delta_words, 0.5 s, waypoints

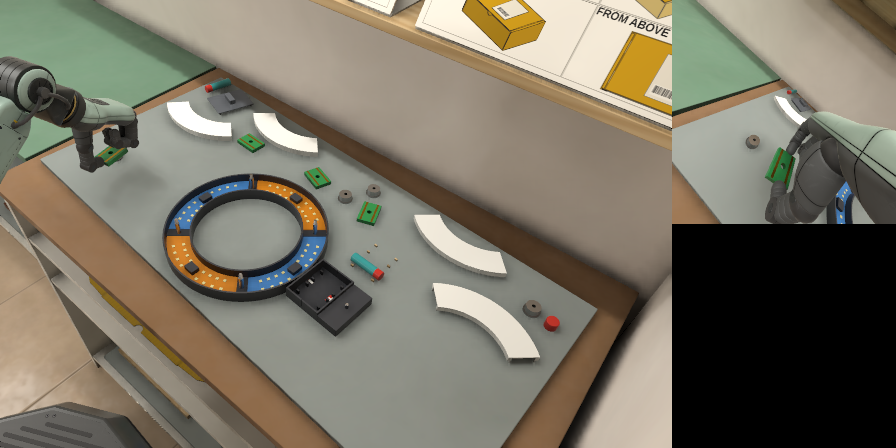R -399 676 812, 0 100 1, 49 -1 87, 29, tips 21 23 132, 22 88 131, 8 54 76, -14 51 68. Base. Camera 1510, 4 72 69, 100 -5 0

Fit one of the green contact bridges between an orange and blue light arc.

R right 77 down 1 near 73 tipnear 1 ccw 16 close 15t501509498i501493498m500500500r500501500 B500500500
